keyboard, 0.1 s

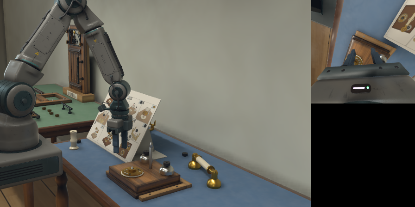R -125 493 1363, 1 100 1, 45 -1 89, 47. Base. Camera 606, 0 23 97, 100 -2 0

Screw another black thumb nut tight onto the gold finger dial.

> a13 w20 q5
